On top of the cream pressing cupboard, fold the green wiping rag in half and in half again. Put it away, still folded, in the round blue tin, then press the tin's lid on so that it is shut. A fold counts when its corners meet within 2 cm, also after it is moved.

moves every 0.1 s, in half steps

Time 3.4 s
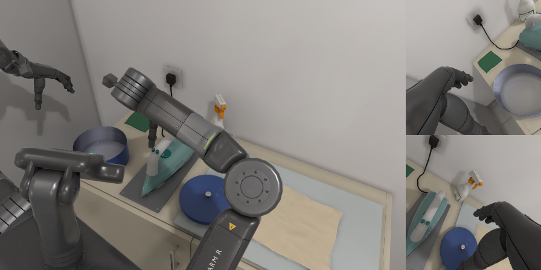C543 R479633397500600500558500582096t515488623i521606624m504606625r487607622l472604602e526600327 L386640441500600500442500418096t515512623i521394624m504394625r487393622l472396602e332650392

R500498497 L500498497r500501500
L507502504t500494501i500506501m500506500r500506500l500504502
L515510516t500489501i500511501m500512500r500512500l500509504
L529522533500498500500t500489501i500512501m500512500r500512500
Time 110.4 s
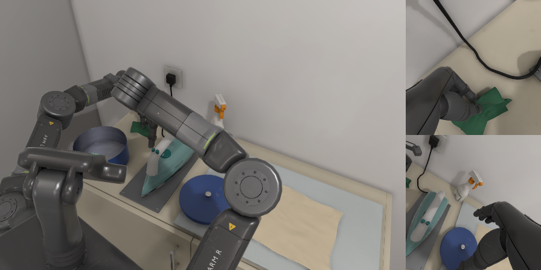C543 R479633397500600500558500582096t515488623i521606624m504606625r487607622l472604602e525600326 L445706487491592461449462422000t514462626i517449625m506455563r490457556l478458551e394640423

hold
hold
L497498497501510501500
L494498497504522504500
L492498497507532507500
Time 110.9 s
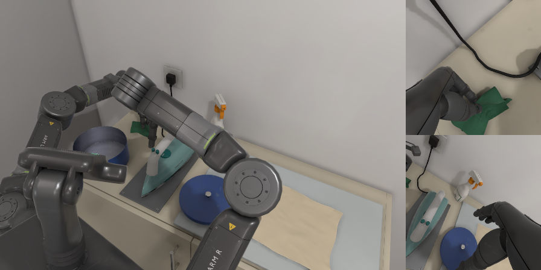C543 R479633397500600500558500582096t515488623i521606624m504606625r487607622l472604602e525600326 L445706487488592463445463425000t514462626i517449625m506455563r490457556l478458551e394640423

L490498498507534507500
L490496498504534507500
L492496497504534507500
L492496497504534507500
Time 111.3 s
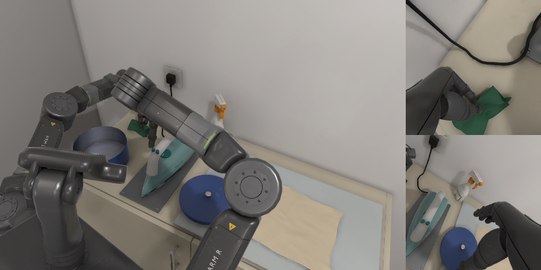C543 R479633397500600500558500582096t515488623i521606624m504606625r487607622l472604602e525600326 L442706488476592470431462438000t514462626i517449625m506455563r490457556l478458551e396641423

L492498497504534507500
L490498496504534507500
L492498497504530507500
L494496497503520506500
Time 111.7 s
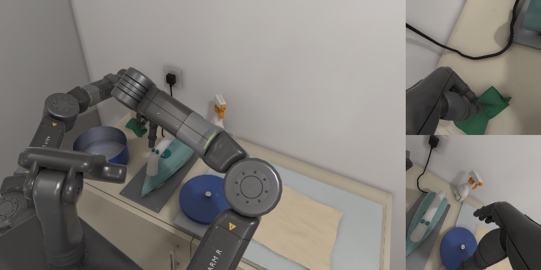C543 R479633397500600500558500582096t515488623i521606624m504606625r487607622l472604602e525600326 L440706488466592479421460453000t514462626i517449625m506455563r490457556l478458551e396642423

L497496497
hold
hold
hold
L500498497503500494500t502488496i502509497r500500501l500500501
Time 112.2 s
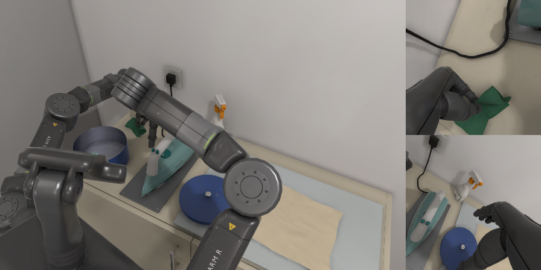C543 R479633397500600500558500582096t515488623i521606624m504606625r487607622l472604602e525600326 L440706488464591481420459456000t514462626i517449625m506455563r490457556l478458551e397642423

L499496496506500489500t501500498i500496500m500501505r500501502l500500503
L497496494509500483500t501514499i498482501m500500506r500502505l501502506
L497496494509500483500t501518499i498477501m500502508r500502508l501502507
L499496496509500483500t500517499i498478499m500501507r500501507l501502505
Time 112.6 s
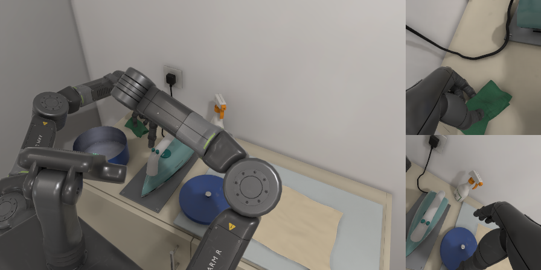C543 R479633397500600500558500582096t515488623i521606624m504606625r487607622l472604602e525600326 L440706488472595485417469454009t515472625i516441626m506456569r490459561l478460556e389641422

L499498496509500483500i499480498m500500505
L500500497509500483500t500503500i499483498m500500502r500500502l500500501
L499502496509500483500i499487498m500500501l500500501e466494494
L499500496509500486500i499491500
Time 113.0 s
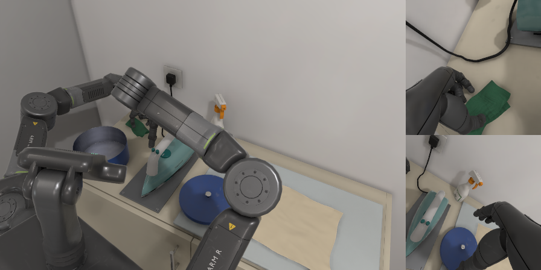C543 R479633397500600500558500582096t515488623i521606624m504606625r487607622l472604602e525600326 L440706488484598491414482453027t515481624i515421623m506457574r490460566l478461559e381640421

L497498494509500486500i499495501
L499498496509500483500i499499502
L499498496509500483500i500502501e469504494
L499498496509500483500i500505501
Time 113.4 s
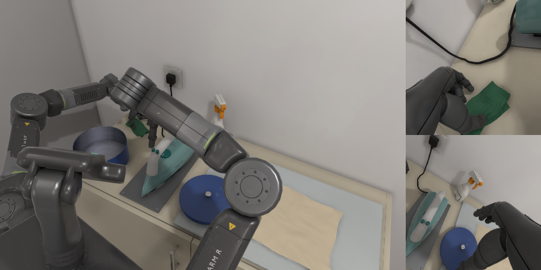C543 R479633397500600500558500582096t515488623i521606624m504606625r487607622l472604602e525600326 L440706488494600497412493452028t515481625i514419625m506457574r490460566l478461559e375640420

L499496496509500486500i501507501e475498491
L499492496i501506501
L499488496501500496500
L500484497i500502500
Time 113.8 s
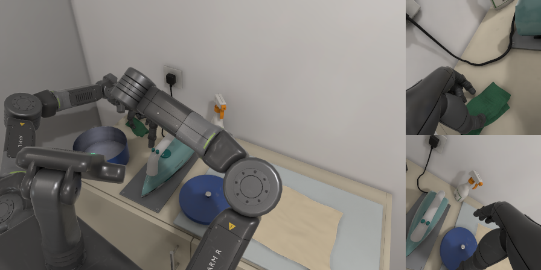C543 R479633397500600500558500582096t515488623i521606624m504606625r487607622l472604602e525600326 L440705488500600500412500452025t515481625i515425626m506457574r490460566l478461559e371640418

L500478497
L501470499
L500464497
L500460497
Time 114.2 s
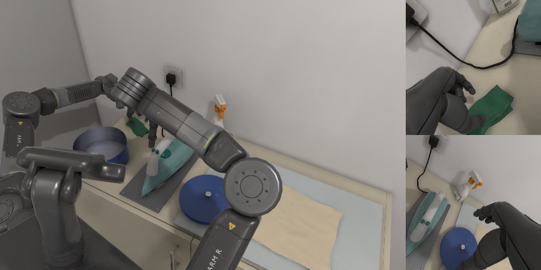C543 R479633397500600500558500582096t515488623i521606624m504606625r487607622l472604602e525600326 L440700488500600500412500452025t515481625i515425626m506457574r490460566l478461559e371638418

L500458497
L500468497
hold
hold
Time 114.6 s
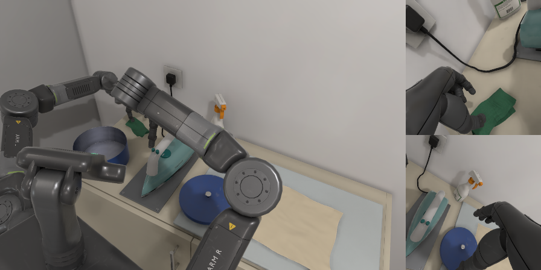C543 R479633397500600500558500582096t515488623i521606624m504606625r487607622l472604602e525600326 L440696488500600500412500452025t515481625i515425626m506457574r490460566l478461559e371636417

hold
L500496497500494500500t500502500i500498500
L499496496503486500500t500507500i500493500
L497494494503476500500
L496494493500470500500
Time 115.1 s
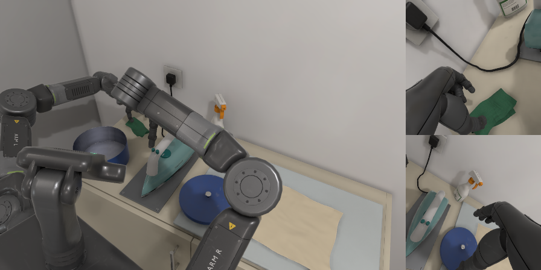C543 R479633397500600500558500582096t515488623i521606624m504606625r487607622l472604602e525600326 L440696488500600500416500445032t515486625i515420626m506457574r490460566l478461559e370634416

L494492491500464500500
L494492491500462500500
L494492491501462501500
L496492493500462500500
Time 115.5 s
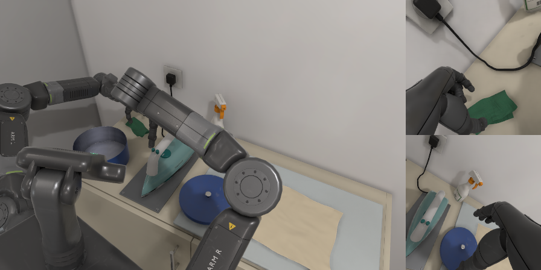C543 R479633397500600500558500582096t515488623i521606624m504606625r487607622l472604602e525600326 L438695487500600500432500427035t515488625i515419626m506457574r490460566l478461559e369628414

L496492493500462500500
L496492493500462500500
L496492493501464501500
L496492493500464500500e531458489
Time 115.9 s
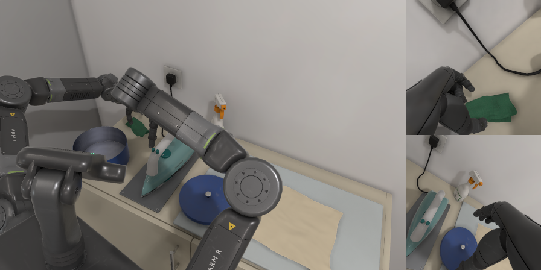C543 R479633397500600500558500582096t515488623i521606624m504606625r487607622l472604602e525600326 L437694486500600500452500412035t515488625i515419626m506457574r490460566l478461559e372620412

L496494493500464500500e533462491
L496494493500466500500e524474493
L496494493500466500500e514492500
L496496493500466500500e508502503
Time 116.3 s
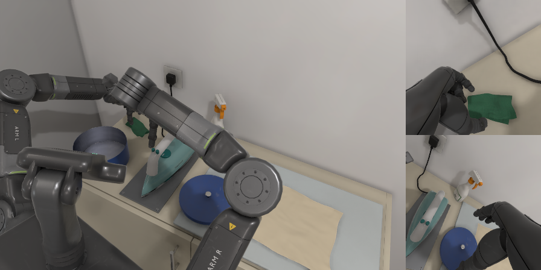C543 R479633397500600500558500582096t515488623i521606624m504606625r487607622l472604602e525600326 L436693485500600500473500404035t515488625i515419626m506457574r490460566l478461559e376615411

L496496493500468500500e506508506
L496498493500470503500e504510507
L496496493500470500500e506510509
L496498493500470500500e510506507
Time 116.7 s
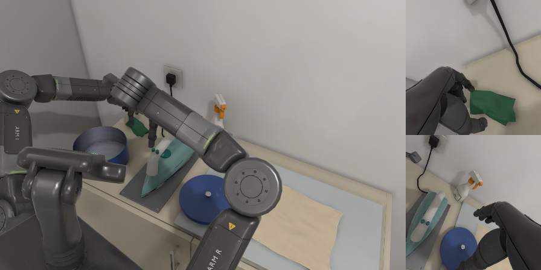C543 R479633397500600500558500582096t515488623i521606624m504606625r487607622l472604602e525600326 L436693484499600500493500400035t515488625i515419626m506457574r490460566l478461559e377616412

L494498494500470500500e510508507
L497498494500472500500e513512510
L496500496500472500500
L497498494500472500500e511512509
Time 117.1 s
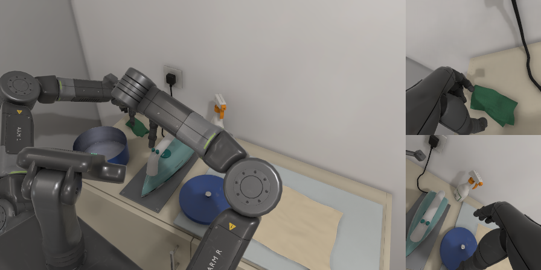C543 R479633397500600500558500582096t515488623i521606624m504606625r487607622l472604602e525600326 L435694484500600500512500401035t515488625i515419626m506457574r490460566l478461559e379617413

L497498494501474501500e510514510
L496500493501474501500
L497500494500476500500
L497500494500476500500
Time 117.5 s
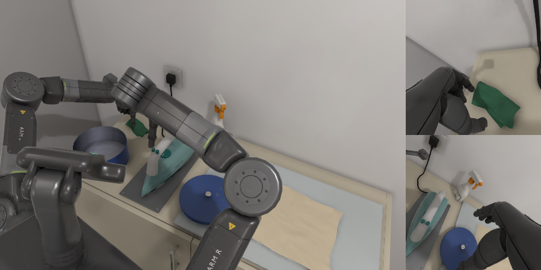C543 R479633397500600500558500582096t515488623i521606624m504606625r487607622l472604602e525600326 L434694483500600500529500404035t515488625i515419626m506457574r490460566l478461559e381619414

L499498496500478500500e517510509
L497498494500476500500e508520511
L497500494500478500500
L497500494500478500500
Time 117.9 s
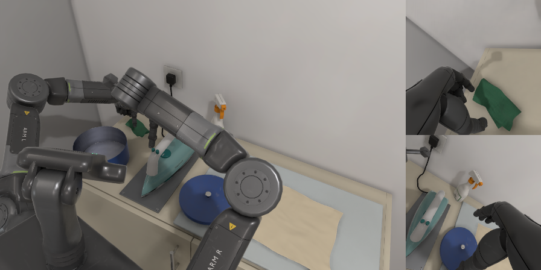C543 R479633397500600500558500582096t515488623i521606624m504606625r487607622l472604602e525600326 L434694482500600500543500410035t515488625i515419626m506457574r490460566l478461559e383621415

L499500496500480500500
L499500496500480500500
L499500496500480500500
L499498496500482500500
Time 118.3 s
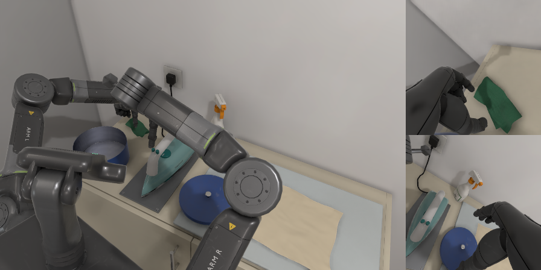C543 R479633397500600500558500582096t515488623i521606624m504606625r487607622l472604602e525600326 L433695482500600500555500416035t515488625i515419626m506457574r490460566l478461559e386621416

L499498496500482500500
L499500496500484500500e513512507
L497506494501486501500e506518509
L494512494501490501500
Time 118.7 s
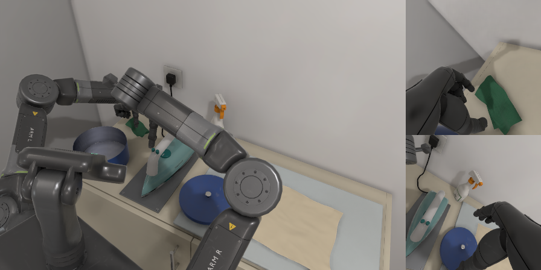C543 R479633397500600500558500582096t515488623i521606624m504606625r487607622l472604602e525600326 L433696482500600500564500423035t515488625i515419626m506457574r490460566l478461559e388622417

L496518496
L499524496500498500500
L500526497e503520509
L501524496
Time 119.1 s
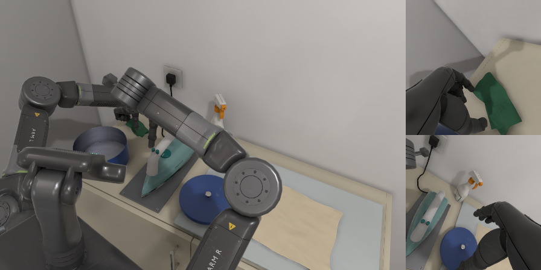C543 R479633397500600500558500582096t515488623i521606624m504606625r487607622l472604602e525600326 L432700481499600500566501424035t515488625i515419626m506457574r490460566l478461559e389625418

L500516497
hold
hold
hold
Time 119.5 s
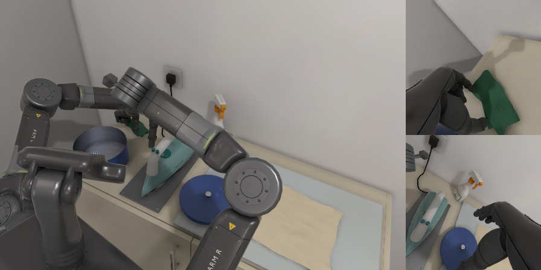C543 R479633397500600500558500582096t515488623i521606624m504606625r487607622l472604602e525600326 L432703481499600500566501425035t515488625i515419626m506457574r490460566l478461559e389626418

L500506497
L500518494
L500526494
L500522497
